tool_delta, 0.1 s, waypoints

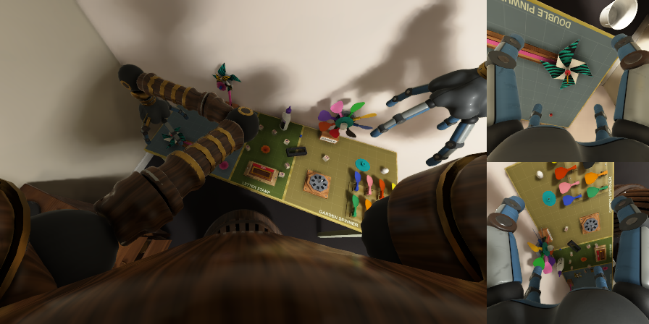R 509 403 304, -1 100 0, -99 -1 -12, 195, tips 0 -110 179, 110 0 179, 0 110 179, -110 0 179. L -379 658 500, 0 100 0, -73 0 -69, 195, tips 0 110 179, 110 0 179, 0 -109 179, -111 0 178. Camera 762, 0 90 43, 100 0 0

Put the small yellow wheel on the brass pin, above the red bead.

R500500500501500500500i500500500m500500500r501500500 L500500500500500499500t500500500i499500500m500499500r500500500
